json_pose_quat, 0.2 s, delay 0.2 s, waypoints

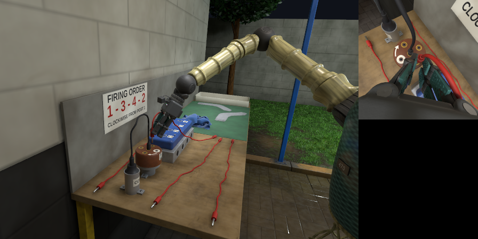R 815 -219 179, 45 26 -86, 51 -86 0, 15. Camera 597 643 520, 14 -94 -31, -99 -16 5
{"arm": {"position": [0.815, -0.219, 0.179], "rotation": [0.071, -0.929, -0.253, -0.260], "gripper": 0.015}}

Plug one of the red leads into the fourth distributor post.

{"arm": {"position": [0.814, -0.219, 0.172], "gripper": 0.000}}
